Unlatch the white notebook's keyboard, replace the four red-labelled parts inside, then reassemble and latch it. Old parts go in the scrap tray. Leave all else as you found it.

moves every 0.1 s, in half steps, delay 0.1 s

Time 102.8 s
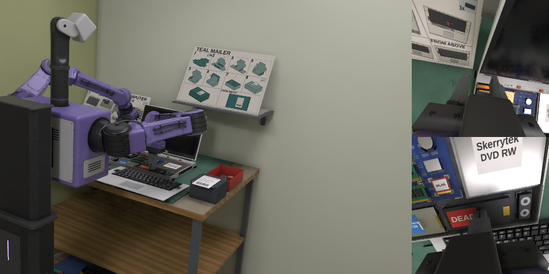C515 R451655686500600501589500455003e494582614 L418635755523586545590499456041e332561696

R600458488500560500500e524484447
R621476485499572502500
R632488485499580502500
R634490486500582500500
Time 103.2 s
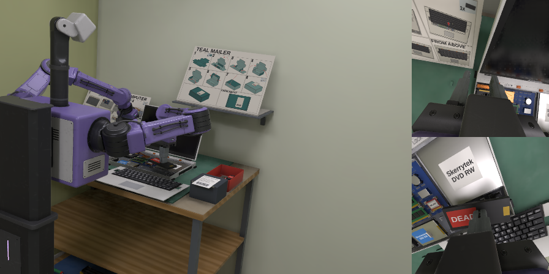C515 R466648684500600501571501430003e497580607 L417635755523586545590499456041e332561696

R635490484500582500500e515500456
R635490484500582500500e513504462
R635490484500582500500e510506469
R635490484501582498500e505500478
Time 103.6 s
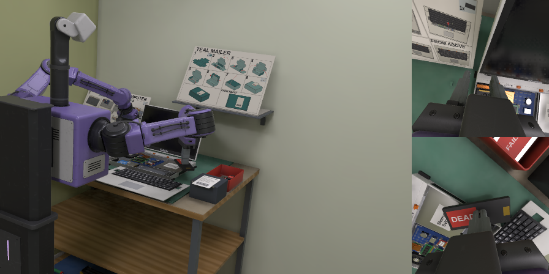C515 R490647682499600501528501404003e500579599 L417635755523586545590499456041e332561697

R635490484501580498500e503500488
R630490485501578498500
R611492489500566500500
R586494491500552500500
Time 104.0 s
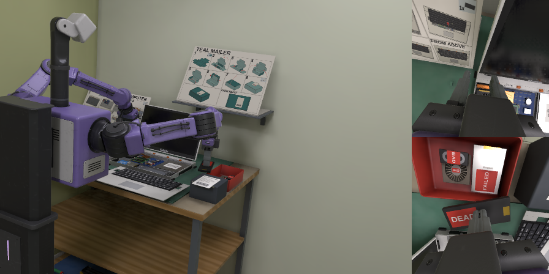C515 R514645679500600501478501402003e501579596 L418635755523586545590499456041e332561696

R548496496501530498500
hold
hold
hold
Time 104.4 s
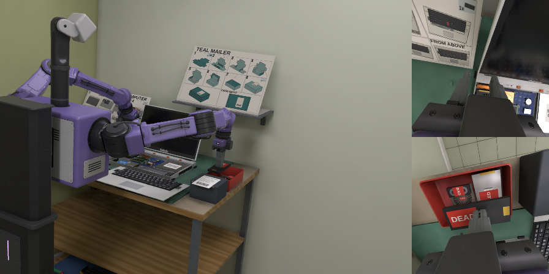C515 R525645678500600501456501410003e500579597 L418635755523586545590499456041e332561696

hold
R500498500
hold
R500508500
R500524500497498501500
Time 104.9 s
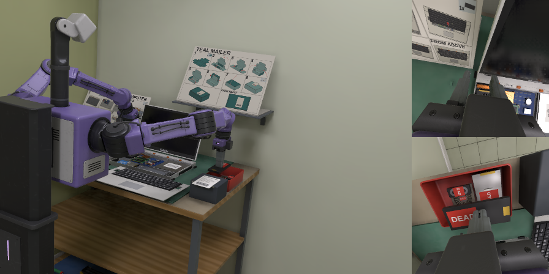C515 R525645678500600501456501410003e500579597 L418635755523586545590499456041e332561696

R500544500e502522510
R500560500e503526508
R498558499e505526504
R498544499
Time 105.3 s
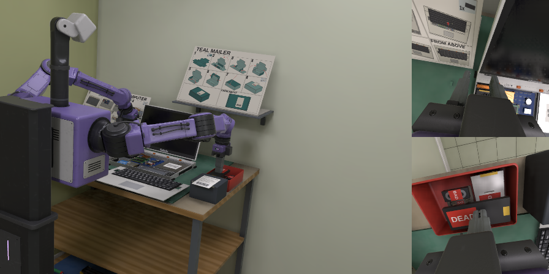C515 R526653678500600500457500410003e501582599 L418635755523586545590499456041e332561696

R498528499502500501514
hold
hold
R501502498
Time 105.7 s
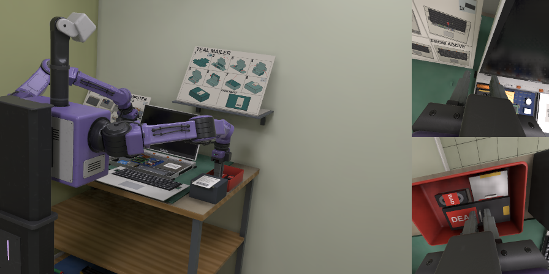C515 R525658678499600500457500410017e501585599 L417635755523586545590499456041e332561696

hold
hold
hold
R500488500 L478504505498510505500
R500474500 L452508513497522512500
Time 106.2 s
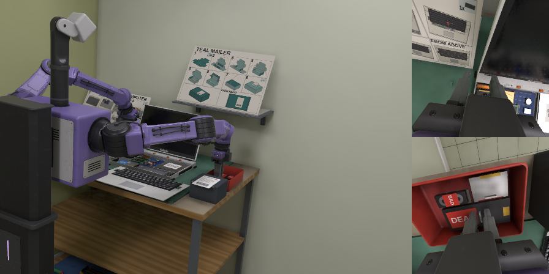C515 R525658677499600501457500410017e501585599 L418635755523586545590499456041e332561696

R499450502 L417516524493538521500e430528519
R497436501 L389522531490550526475e414538520
R497438501 L372526534488556532500e413544517
R498454499 L367526536490558533500
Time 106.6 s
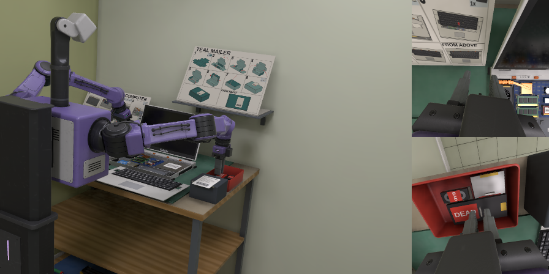C515 R526651678499600501457500410017e501582598 L405637758522590537579506439026e322565699

R500474500 L370526535489560534500
L369524537489560534500
L367524536489560534500e454534503
R500500500 L364524537489558534500e462532502
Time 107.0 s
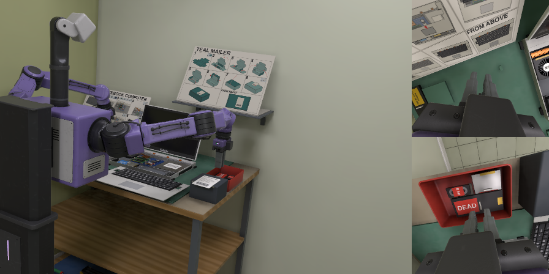C515 R525645677499600501457500410017e500580598 L382642764514596524550514414016e309571701

L364526537489558534500e469530501
L365524540489560534500e479530503
L365524540489560534500
L365522540489560534500
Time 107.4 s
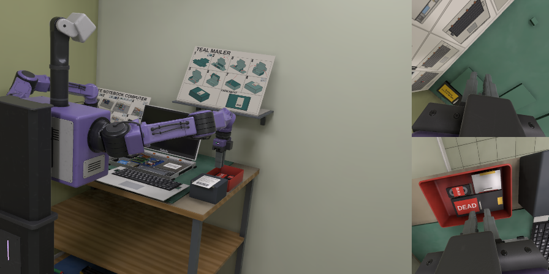C515 R525645677499600501457500410017e500580598 L355647772499599514507514401016e302579701

L364522539491558535500
L368520539491558533500
L388516534491548529500
L415512527494538523500e495520502
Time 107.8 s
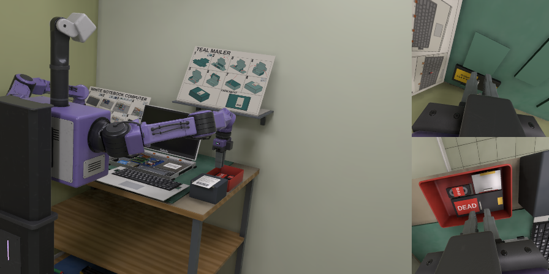C515 R525645678499600501457500410017e500580598 L331651779484598510469505405016e300582701

L450506517498522514500
L479502508
hold
hold
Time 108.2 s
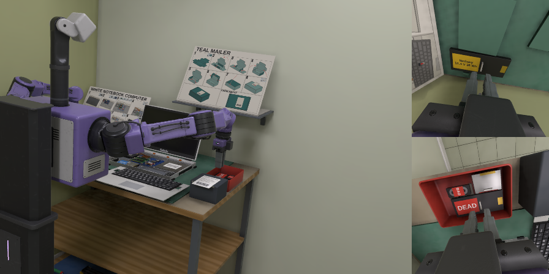C515 R525645678499600500457500410017e500580598 L322652782477597511457500410016e299584701

hold
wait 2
L502500501
hold
hold
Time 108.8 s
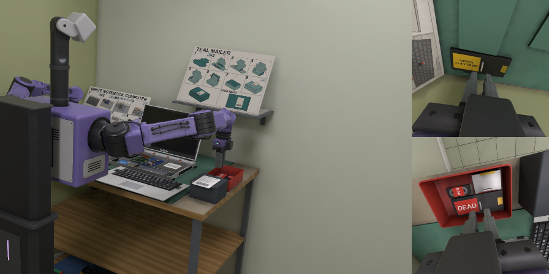C515 R525645678499600500457500410017e500580598 L323652782477597511457500410016e299584701

hold
L501508498
L500520496499498502500
L500530496
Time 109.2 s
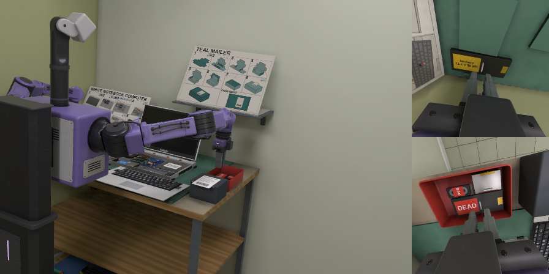C515 R525645678499600501457500410017e500580598 L323653782477597511457500410016e299584701

L499532497
L500528500
L500522500
hold
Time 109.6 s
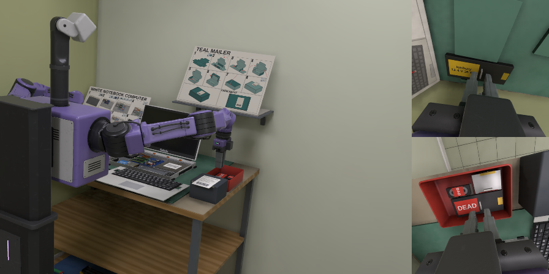C515 R525645678499600500457500410017e500580598 L323658782476597511458500409016e300586702

hold
hold
L500500500500500500484
L500502500
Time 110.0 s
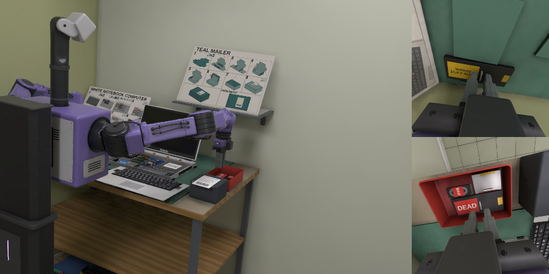C515 R525645678499600501457500410017e500580598 L323659782476597511458500409016e301586702

hold
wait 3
L498480499
L504462495498498499500
L531454475500488500500
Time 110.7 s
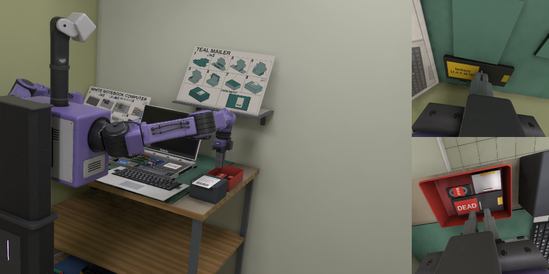C515 R525645678499600500457500410017e500580598 L323659782476597510458499409003e301586702

L565460448500478500500
L591476430500468500500e512470497
L602488421500464500500e523474502
L607498419498462499500e533478504
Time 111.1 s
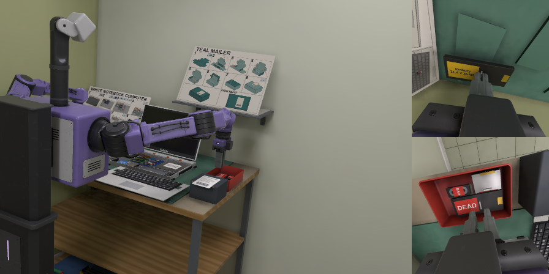C515 R525645677499600500457500410017e500580598 L332652775476597508468500405003e301580701

L607498419498462499500e541478506
L606498417498462499500
L606498417500462500500
L607500415500462500500
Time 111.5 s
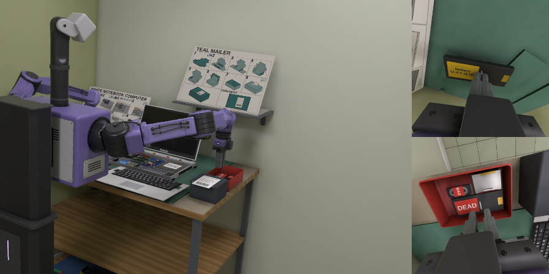C515 R525645678499600500457500410017e500580598 L350652760475597502491500400003e307576702

L608498417500462500500e565478501
L608498417500464500500e568484500
L608498417498464499500e572484497
L608498417498464499500e573484494
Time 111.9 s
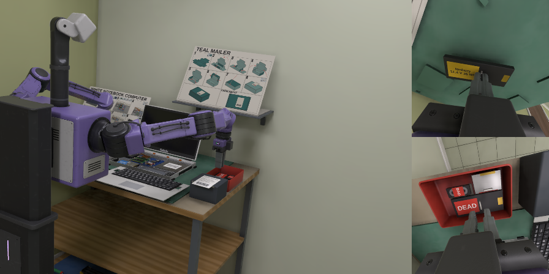C515 R525645678499600500457500410017e500580598 L369652746474597496514500401003e318572702

L608498417500462500500e577486491
L608500417500462500500e578490487
L607500419500462500500e577494485
L607500419500462500500
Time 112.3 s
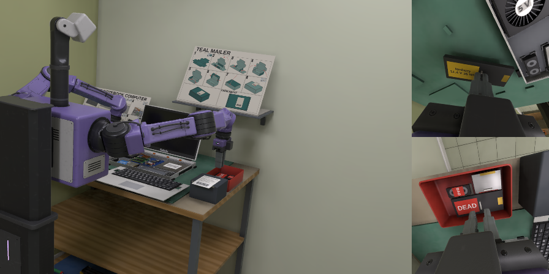C515 R525645678499600500457500410017e500580598 L391652729476596490539500408003e335569700

L607498419501464498500
L607498419501464498500
L607498419501464498500e577506471
L607500419500462500500
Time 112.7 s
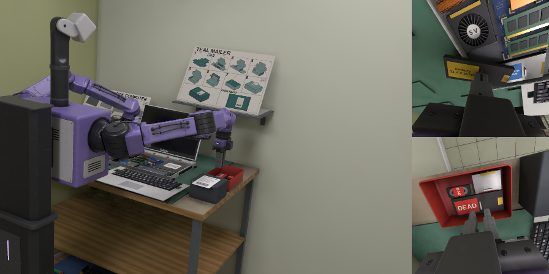C515 R525645678499600500457500410017e500580598 L408652716479597485557500418003e346569696

L607500419498462499500
L607498419499462497500
L607498419501464498500
L607498419501464498500e574528453
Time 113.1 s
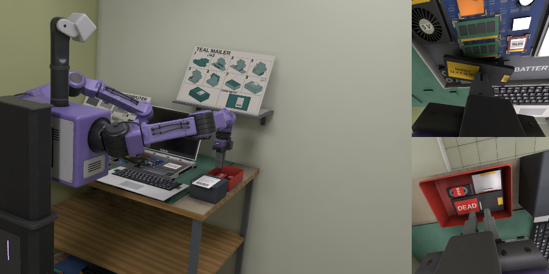C515 R526645678499600500457500410017e500580598 L427652702482596480574500433003e361571689

L604500422501464498500
L588498437501470498500
L565500453501478498500
L538498474501486498500
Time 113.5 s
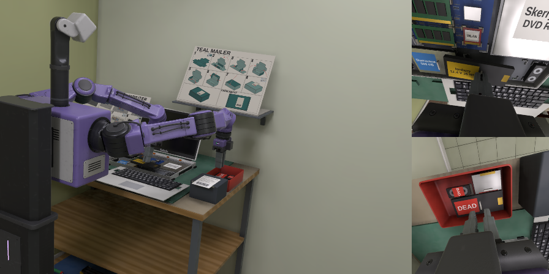C515 R526645678499600501457500410017e500580598 L447652687487597477588500452003e376577679

hold
hold
hold
hold
